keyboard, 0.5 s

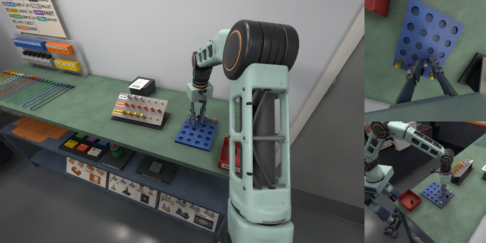R 72 516 603, -1 100 -1, -95 -1 -30, 28. Base. Camera 562, 0 66 75, 100 0 0

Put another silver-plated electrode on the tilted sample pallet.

> f5 x28
